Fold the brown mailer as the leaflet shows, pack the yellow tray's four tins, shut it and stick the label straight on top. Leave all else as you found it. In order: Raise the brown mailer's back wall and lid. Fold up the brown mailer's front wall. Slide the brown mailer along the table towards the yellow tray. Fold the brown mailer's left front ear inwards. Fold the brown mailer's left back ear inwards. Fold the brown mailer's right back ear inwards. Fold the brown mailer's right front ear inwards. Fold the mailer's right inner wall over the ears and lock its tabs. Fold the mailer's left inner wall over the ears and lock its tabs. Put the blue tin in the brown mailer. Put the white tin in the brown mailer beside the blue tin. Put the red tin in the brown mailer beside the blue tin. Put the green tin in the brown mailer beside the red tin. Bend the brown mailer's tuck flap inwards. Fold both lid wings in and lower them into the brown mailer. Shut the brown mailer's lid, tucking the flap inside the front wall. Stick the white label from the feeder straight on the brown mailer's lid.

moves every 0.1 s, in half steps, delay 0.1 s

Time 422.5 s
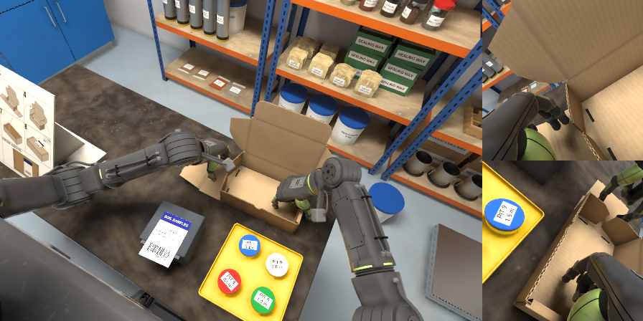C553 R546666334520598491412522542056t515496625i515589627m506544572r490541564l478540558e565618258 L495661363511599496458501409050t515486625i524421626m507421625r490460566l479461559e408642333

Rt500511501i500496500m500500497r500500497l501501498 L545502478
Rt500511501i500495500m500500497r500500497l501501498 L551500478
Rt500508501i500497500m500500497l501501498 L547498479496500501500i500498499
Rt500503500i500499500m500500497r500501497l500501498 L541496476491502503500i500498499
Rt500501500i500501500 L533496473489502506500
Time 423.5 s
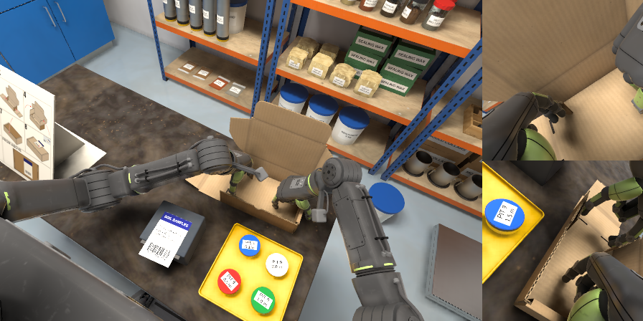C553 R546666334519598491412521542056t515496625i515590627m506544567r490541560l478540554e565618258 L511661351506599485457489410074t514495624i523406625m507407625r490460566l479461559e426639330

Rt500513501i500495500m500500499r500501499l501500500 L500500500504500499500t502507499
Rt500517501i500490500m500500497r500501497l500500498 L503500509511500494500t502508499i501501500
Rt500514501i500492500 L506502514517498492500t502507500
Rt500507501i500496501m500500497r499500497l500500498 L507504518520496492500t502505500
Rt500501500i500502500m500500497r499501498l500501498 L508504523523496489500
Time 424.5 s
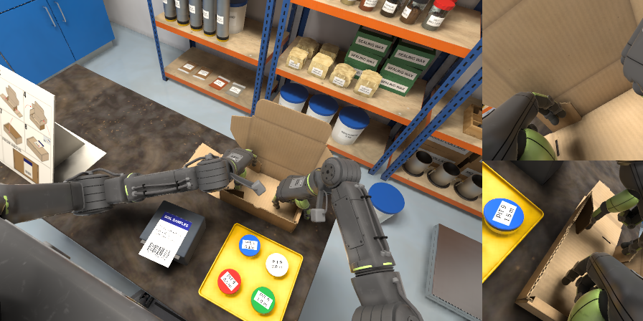C553 R546667334520598491412522542050t515500625i514586626m506544565r490542558l478541553e565618258 L515662359519597513461520410078t516502624i523407625m506411625r490460566l479461559e422642329

Rt500502500i501506500m500500503r500499503l500499502 L489496500494500503500t499498501m500494500
Rt500502500m500500503l500499502 L472494494479502510500t499498500m500493500
Rr500500502 L453492495472504514500t500498500
Ri501506499m500500502r500500502l501500502 L439490507474504511500t500499500i500502500m500501500e470492524
Ri501507499m500500502 L433488518483502508500t500495501i500504501m500506500r500499498l500500499e456492524
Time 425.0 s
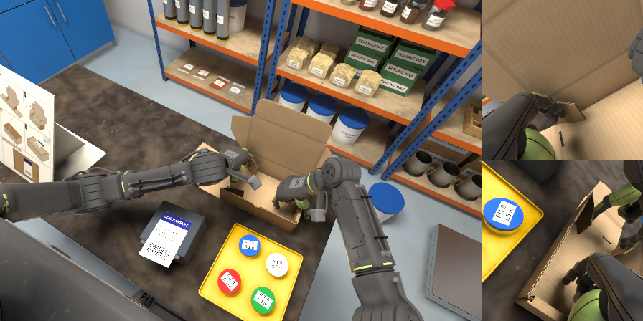C553 R546667334520598491412522542050t516500625i514586626m506544570r490540562l478539557e565618258 L510661358515599503459509409077t515499625i523408625m506405625r490460566l479461559e420642330

Rt499500500 L432488525490502504500t500491501i500506501m500509500r500500497l501500497e450494518
Rr500500501 L438476522t500501499i500498500m500500499r500500501l500500501e452494517
L442458518m500497500l500500501
L459458512
L480478505
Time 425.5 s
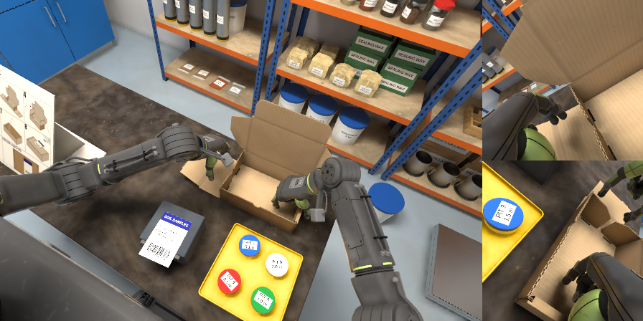C553 R546667334520598491412522542050t515500625i514586626m506544572r490541564l479540558e565618258 L492654364511599495458500409074t515497624i523408626m506408625r490460566l479461559e406639336

Rl500500501
hold
Rm500500501
L477500500499502493500t500487500i500512500m500512500
L442504501492504480500
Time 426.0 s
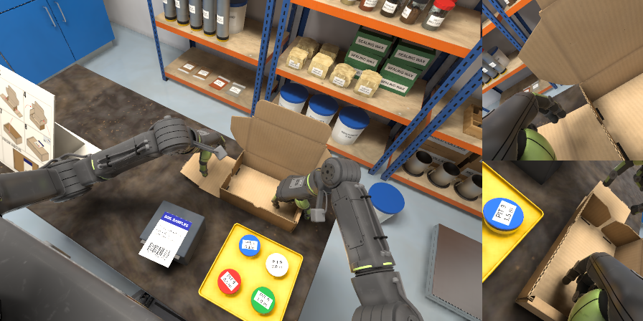C553 R546667334520598491412522542050t515500625i514587626m506544573r490541565l479540559e565618258 L490653364513599494457500410073t515497624i523409626m506409625r490460566l479461559e404639336

L414510501488508470500i500511500m500511500
L405510501485508467500t500490500i500503500m500504499r500500499
L411514504485508467500t500499500i500502500m500502500r499500500
L421522511486506469500t500492499i500505499m500505499r500500499l500500499
L435530516488504470500t500502500i500501500m500501500r500500501l501500500
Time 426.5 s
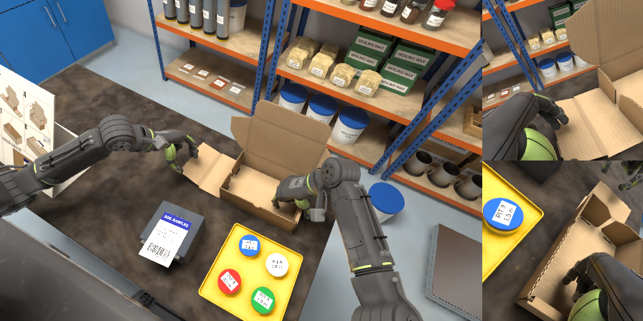C553 R546667334520598491412522542050t515500625i514586626m506544573r490541565l479540559e565618258 L470656364537591482452502412049t515484624i523420625m506420625r490460566l478461559e376640327

L452536517489500474500
L470542512492500483500l500500501
L487546507
L497536503t500501500
L500518497r500500499
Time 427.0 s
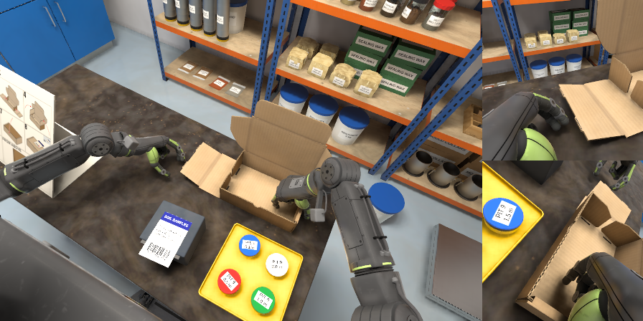C553 R546667334520598491412522542050t515500625i514586626m506544573r490541565l479540559e565618258 L461667368550583475451503413049t515485624i523421626m506421625r490460567l478461560e361638318

hold
L501498499
hold
Le507508493
Le521526476
Le534538464
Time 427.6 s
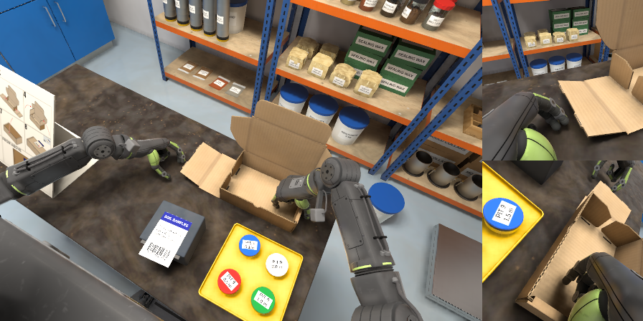C553 R546667334520598491412522542050t515500625i514586626m506544573r490541565l479540559e565618258 L461668368550583475452503413049t515485624i523421626m506421625r490460566l478461560e362639317

Le541542459
Le547540459
Le551538461
Le538524473
hold
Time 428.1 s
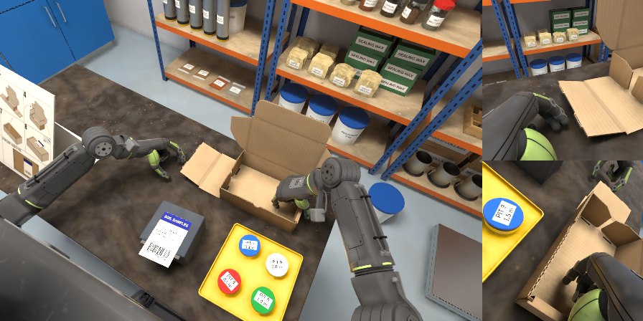C553 R546667334520598491412522542050t515500625i514586626m506544573r490541565l479540559e565618258 L461667368550583475452503412049t515485624i523421626m506421625r490460566l478461560e373649307

hold
hold
L517498492
L533494485
L534482483501502501500
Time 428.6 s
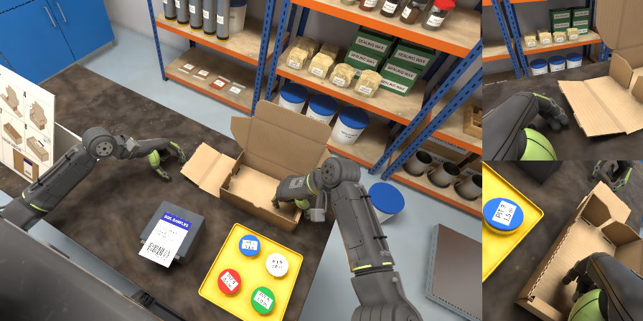C553 R546667334520598491412522542050t515500625i514586626m506544573r490541565l479540559e565618258 L462668367550583475452503412049t515485624i523421626m506421625r490460566l478461560e376650305

L528472486506504503500
L527460487508510503500i501500500
L527454487510514504500
L527450490514520503500
L530452488517524503500
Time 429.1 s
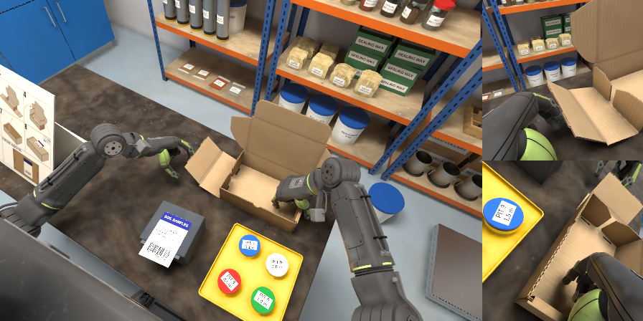C553 R546667334520598491412522542050t515500625i514586626m506544573r490541565l479540559e565618258 L470660364546586477446507416049t515485624i524421625m506421625r490460566l478461560e381651310

L534456486520528506500
L540458486520530509500
L543464486520532509500
L543468486520534509500
L543474486520538509500
